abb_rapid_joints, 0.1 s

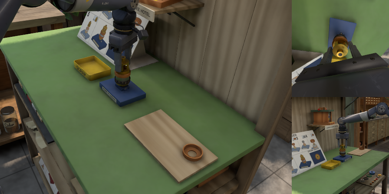R joints -4 57 45 0 78 80, 670 44 979, -1 0 -100, -97 -24 0, 53. Torso joints 523. Base. Camera 63 -524 1436, 65 49 -58, 64 -77 7
MoveAbsJ [-4.0,57.0,44.9,0.2,78.3,80.2], vmax, fine, tool0;
g_MoveTo 52.6;
Set_torso [523.5];
Set_base [0.0,0.0,0.0];

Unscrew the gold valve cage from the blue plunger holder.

MoveAbsJ [-4.0,56.9,44.9,0.3,78.3,106.1], vmax, fine, tool0;
g_MoveTo 12.6;
Set_base [-0.1,0.1,0.0];
